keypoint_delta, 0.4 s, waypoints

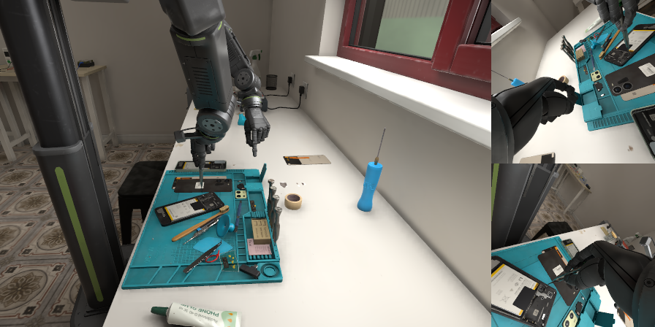R -108 323 630, -2 100 9, -42 -8 90, 2, tips 13 32 105, 20 46 106, 5 47 106, -8 34 52, -18 34 47. L 26 338 781, -6 100 -1, -38 -1 92, 0, tips 28 -65 79, 24 -89 104, 5 -33 54, -8 -32 49, -18 -31 46. Base. Camera 1180, 1 45 89, 100 -2 0

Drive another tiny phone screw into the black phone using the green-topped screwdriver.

R513501507495499503479500468t499505499i499498499m500497499r500500500l500500500 L500500500500501500500501500t500500500i500497498m500500500r500500500l500500500 B500500500
